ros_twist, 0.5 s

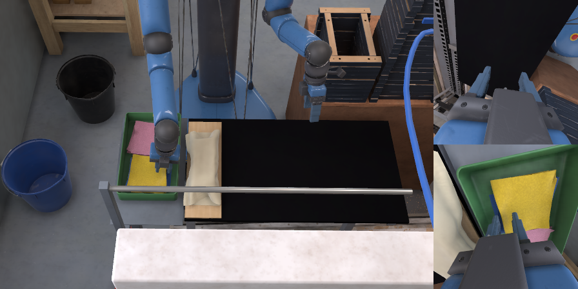R 514 -184 29, 1 -12 -99, -1 -99 12, 28. L 383 306 185, 28 4 -96, -95 -13 -28, 64. Base. Camera 1361 -18 1542, -53 1 -85, 0 100 1

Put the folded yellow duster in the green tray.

right_twist: {linear: {x: -0.002, y: -0.006, z: 0.073}, angular: {x: 0.10, y: -0.05, z: 0.02}}
right_gripper: {position: 0.028}
left_twist: {linear: {x: 0.000, y: 0.000, z: 0.000}, angular: {x: 0.00, y: 0.00, z: 0.00}}
left_gripper: {position: 0.064}
cmd_vel: {linear: {x: 0.000, y: 0.000}, angular: {z: 0.000}}
